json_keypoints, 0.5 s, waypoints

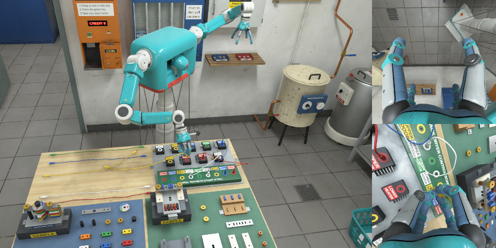R 470 -384 150, 44 -17 -88, -29 -96 3, 1, tips 0 0 121, 12 0 121, 0 14 121, -6 0 125. L 327 425 533, 0 0 -100, 0 -100 0, 126, tips 0 73 123, 73 0 123, 0 -73 123, -73 0 123. Base. Camera 1131 -1393 1267, -45 66 -60, 81 59 4
{"right": {"points": [416.9, -364.0, 255.8, 472.8, -374.2, 149.7, 466.7, -394.1, 150.4], "thumb": [0.0, -0.2, 121.1], "index": [12.1, 0.0, 121.3], "middle": [0.0, 14.0, 121.4], "ring": [-6.3, 0.0, 124.5]}, "left": {"points": [327.0, 425.0, 653.3, 327.1, 352.1, 533.3, 327.0, 498.2, 533.4], "thumb": [0.0, 72.7, 123.1], "index": [72.8, 0.0, 123.1], "middle": [0.0, -72.8, 123.1], "ring": [-72.8, 0.0, 123.1]}, "base": [0.0, 0.0, 0.000]}

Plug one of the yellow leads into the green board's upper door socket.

{"right": {"points": [509.2, -293.5, 213.1, 581.3, -324.6, 121.9, 582.0, -342.5, 130.7], "thumb": [0.0, 24.9, 98.1], "index": [-22.0, 0.0, 90.3], "middle": [0.0, -21.9, 90.5], "ring": [34.7, 0.0, 80.5]}, "left": {"points": [327.2, 425.1, 653.3, 327.2, 352.1, 533.2, 327.2, 498.2, 533.3]}}
